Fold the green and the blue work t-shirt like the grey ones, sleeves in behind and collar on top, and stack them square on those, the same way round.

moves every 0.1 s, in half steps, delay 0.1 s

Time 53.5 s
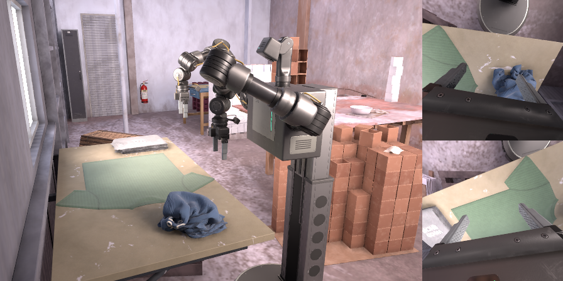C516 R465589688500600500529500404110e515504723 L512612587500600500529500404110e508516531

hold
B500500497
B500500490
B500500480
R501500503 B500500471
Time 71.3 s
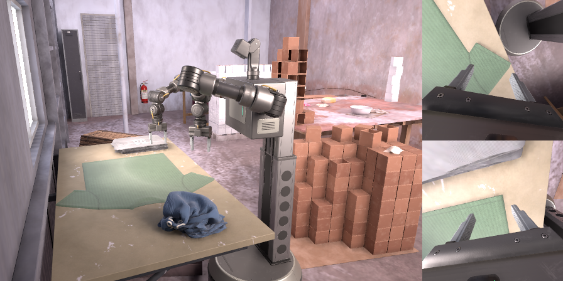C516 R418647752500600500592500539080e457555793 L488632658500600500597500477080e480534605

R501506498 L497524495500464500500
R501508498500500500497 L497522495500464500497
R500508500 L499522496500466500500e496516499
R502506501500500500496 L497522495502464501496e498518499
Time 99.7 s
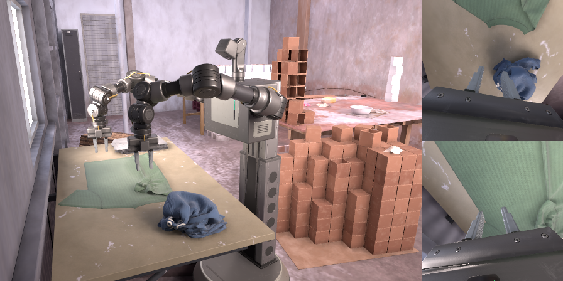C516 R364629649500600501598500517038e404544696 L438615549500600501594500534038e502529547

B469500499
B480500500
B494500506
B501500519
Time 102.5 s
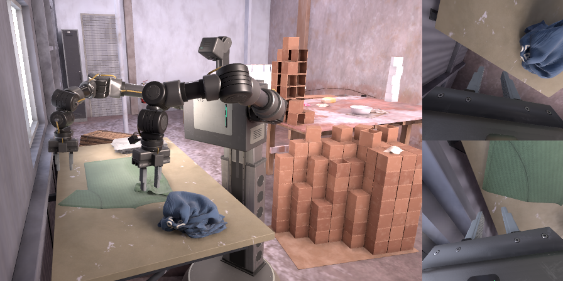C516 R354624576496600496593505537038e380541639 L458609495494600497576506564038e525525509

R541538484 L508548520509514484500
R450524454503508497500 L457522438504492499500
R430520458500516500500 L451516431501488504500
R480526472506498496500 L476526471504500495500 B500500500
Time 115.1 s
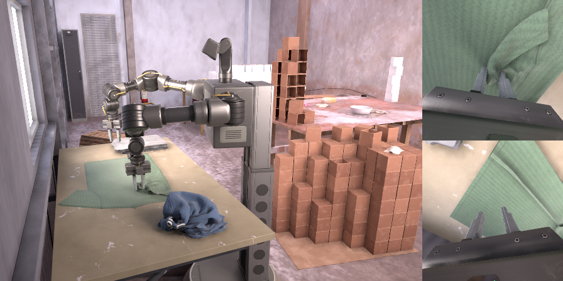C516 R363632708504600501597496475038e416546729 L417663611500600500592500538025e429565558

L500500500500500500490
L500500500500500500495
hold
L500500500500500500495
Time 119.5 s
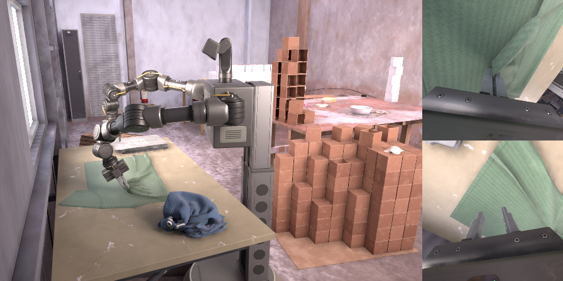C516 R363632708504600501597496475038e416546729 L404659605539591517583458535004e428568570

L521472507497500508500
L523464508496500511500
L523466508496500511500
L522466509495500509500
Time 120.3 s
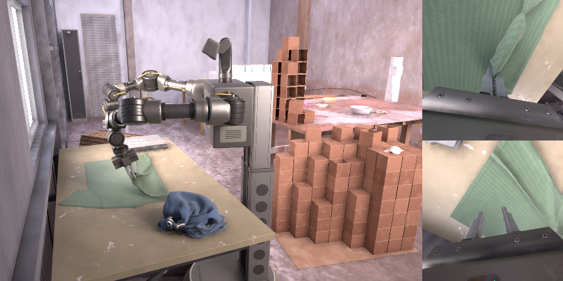C516 R363632709504600501597496475038e416546729 L412646609526596511589472537004e430555556

L541472516495500509500
L543470516497500509500
L543472516496500511500
L543472516494500511500
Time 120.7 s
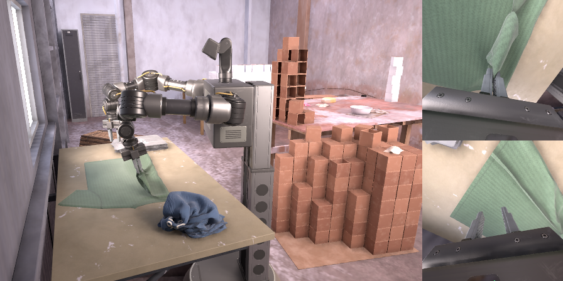C516 R363632709504600501597496475038e416546729 L421640612518598508590480538004e431550554

L542470518495500509500
L542470518497500509500
L542472518497500509500e504462520
L545478517495500509500e505452531
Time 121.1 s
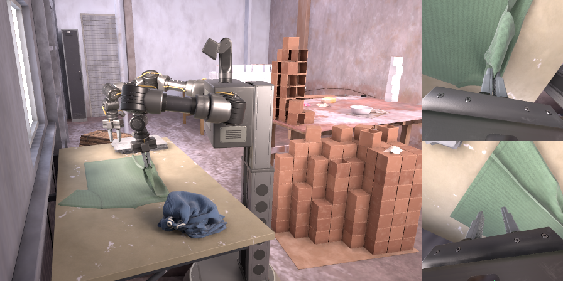C516 R363632709504600501597496475038e416546729 L430634616510599505591489539004e431543557

L549484518496500507500e503464535
L550488521497500508500
L548488522498500506500
L548486520496500505500
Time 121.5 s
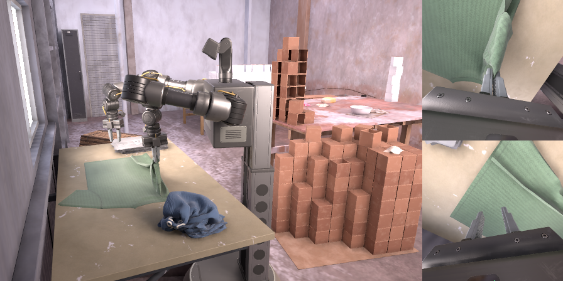C516 R363632709504600501597496475038e416546729 L440630621504600502592495539004e431537564

L549488518496500507500
L544496519
L539504517
L537508514
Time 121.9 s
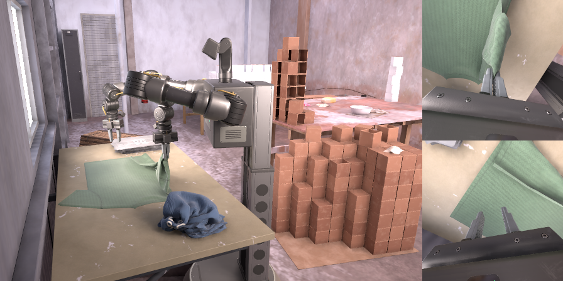C516 R364632709504600501597496475038e416546729 L450629625501600500592500539004e432536573

L535508514
L522504509
hold
hold
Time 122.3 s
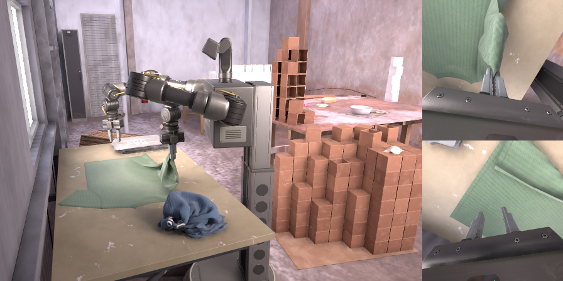C516 R363632709504600501597496475038e416546729 L456630627501600500592499539004e431537577

hold
hold
hold
hold
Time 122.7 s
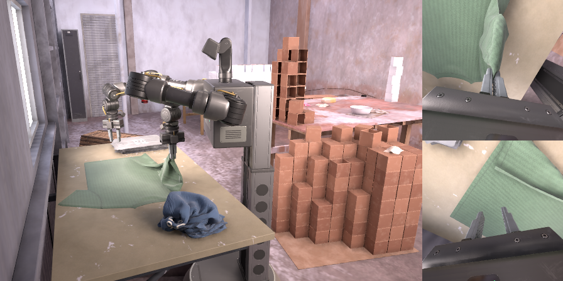C516 R363632709504600501597496475038e416546729 L456630627501600500592499539004e431537577

hold
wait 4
L480502491503502499500
L459504482504502493500
L451504477505500491500
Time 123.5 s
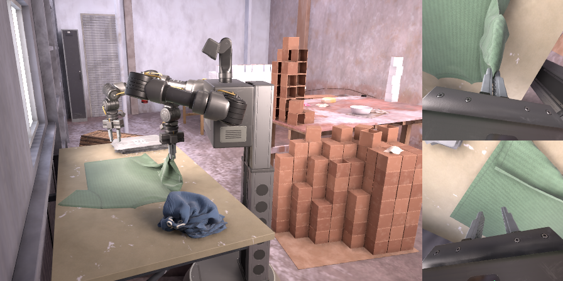C516 R364632709504600501597496475038e416546729 L453630626502600501592498538004e431538571

L453504476505500491500
L460510481506500489500e501512452
L466516487504500487500
L470516490505500485500
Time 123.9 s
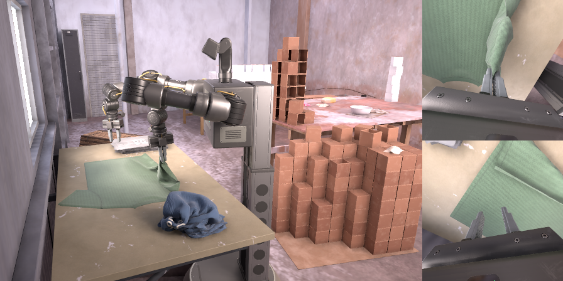C516 R363632708504600501597496475038e416546729 L444632622511599505592488538004e431541561

L468518487508500484500
L467518485508500484500
L469518486507500485500
L470518488507500485500
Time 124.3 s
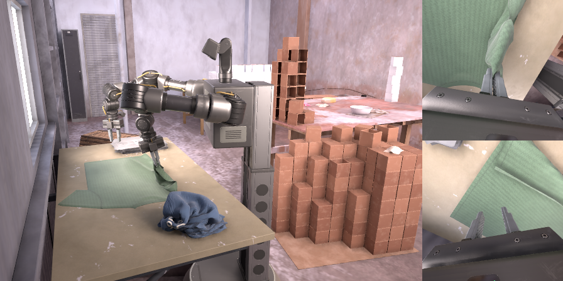C516 R363632708504600501597496475038e416546729 L436636619523597510589475537004e431547555

L470518488508500484500
L470524488508500484500
L472530489508500484500
L472534489508500482500
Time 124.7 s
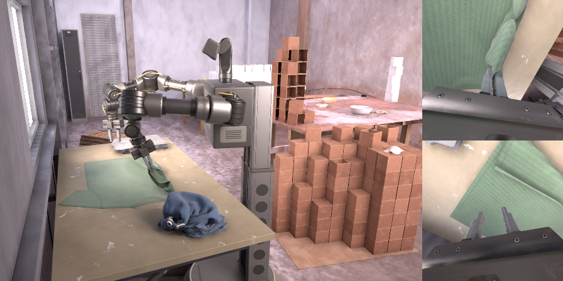C516 R363632709504600501597496475038e416546729 L430641616535593515586462535004e430553553

L472534489508500482500
L472534489506500481500
L474534489506500483500
L478538491508500484500
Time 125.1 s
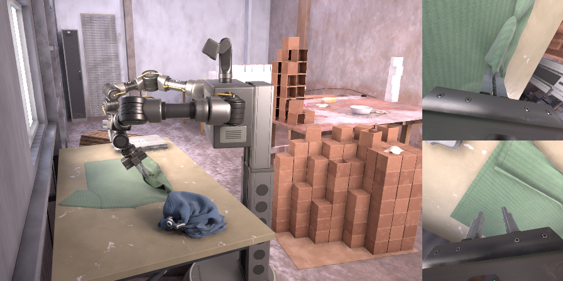C516 R363632708504600501597496475038e416546729 L424649614548586520579448533004e429560559

L480542491507500485500
L482544492505500485500
L484542492504500487500
L491524497503500492500
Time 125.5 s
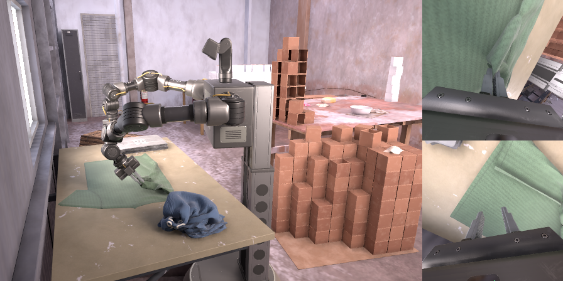C516 R363632708504600501597496475038e416546729 L419658612557578524572438530004e429569569

L498508499
hold
L501500498
hold
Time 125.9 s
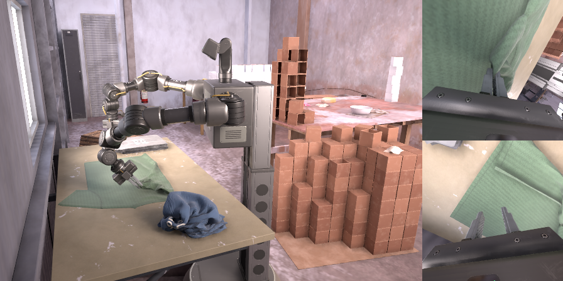C516 R363632708504600501597496475038e416546729 L418660611559577525571436529004e429570571

hold
hold
hold
hold
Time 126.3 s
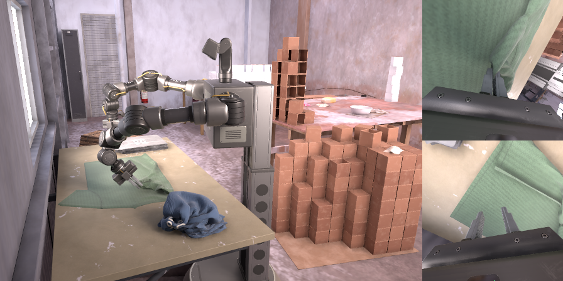C516 R363632708504600501597496475038e416546729 L418660611559577525571436530004e429570571

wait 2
R513512513500486500500
R523526526499472502500
R529532533499466502500
R529530533497464501500
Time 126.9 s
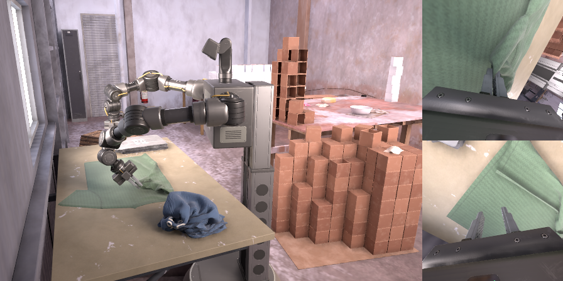C516 R367635712503600501599497488038e418547736 L418660611559577525571436530004e429570571

R527530532497464501500
R526530530499466502500
R528532530499466502500
R528532530499466504497
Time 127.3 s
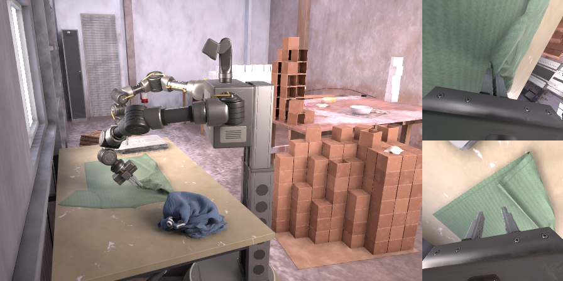C516 R372642719502600501599498515038e422550745 L418660611559577525571436530004e429570571

R528530530499468504500
R528534530499470502500
R525552527500480500500
R523564520e506528513
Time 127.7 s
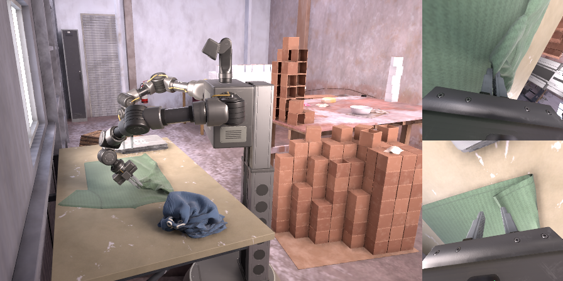C516 R378650726500600500593500538035e426554753 L418660611559577525571436530004e429570571

R513544511
hold
hold
hold
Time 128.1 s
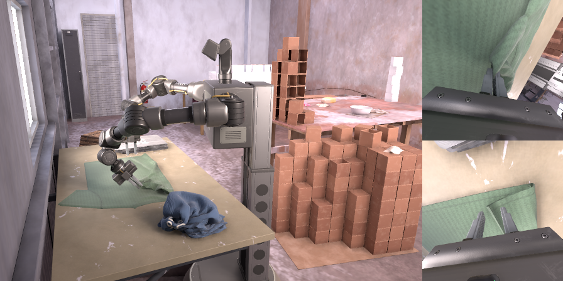C516 R381658728500600500592500539035e427556753 L418660611559577525571436530004e429570571

R500518500
R499536502498500499500
R500534500
R500520500
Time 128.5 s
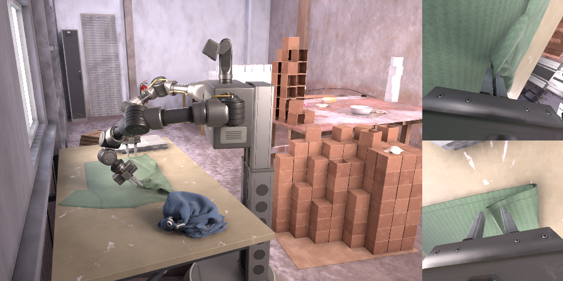C516 R381662728500600500592500539035e426559752 L418660611559577525571436530004e429570571

R501508498
hold
hold
R500500500500500500464
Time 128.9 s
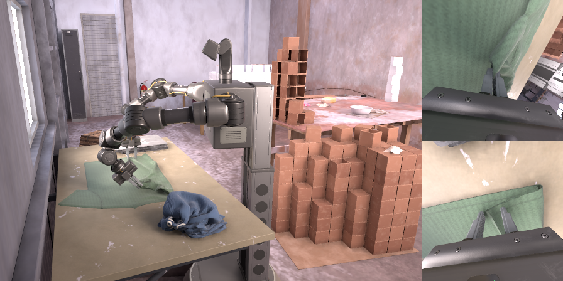C516 R381664728500600500592500539035e426560752 L418660611559577525571436530004e429570571

hold
hold
hold
hold
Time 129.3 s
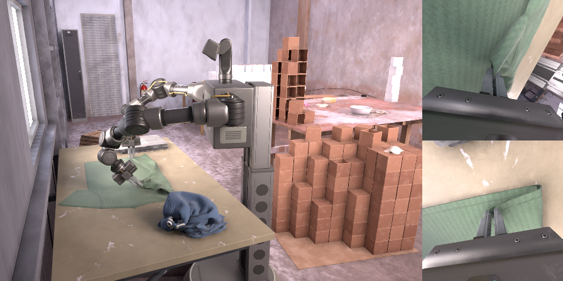C516 R381664728500600500592500539002e426560752 L418660611559577525571436530004e429570571

hold
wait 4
R499502502
hold
hold
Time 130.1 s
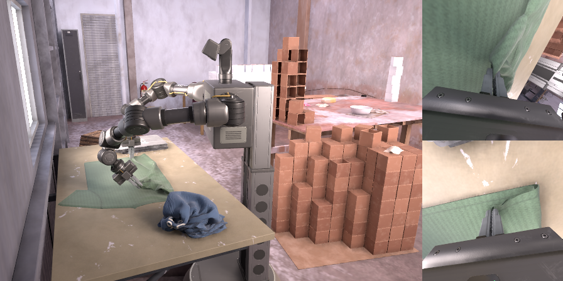C516 R381664728500600499592500539002e426560752 L418660611559577525571436530004e429570571

hold
R499492502
R498484506
R500480506501500503500
R502480507
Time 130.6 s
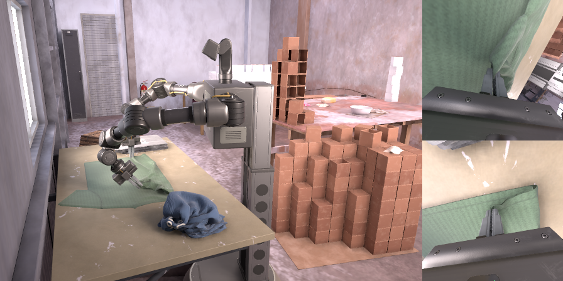C516 R380662729500600500592500539002e427559753 L418660611559577525571436530004e429570571

R500484513 L500498500
R501490517 L498496499
R502492520e509504511 L496496499501500498500
R500494519e510508516 L496498499
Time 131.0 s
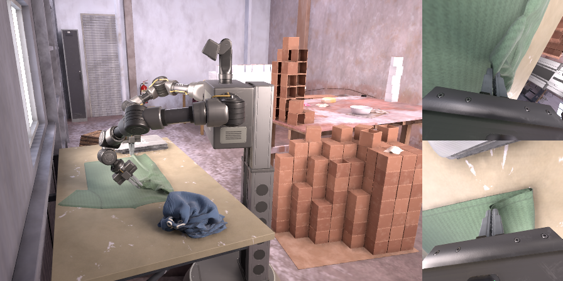C516 R381659732499600500592501539002e428558756 L418659611559577525571436530004e429569572

R500498519 L496500499
R501500517 L496500499
R499500516 L495498496
R499502516 L495500496
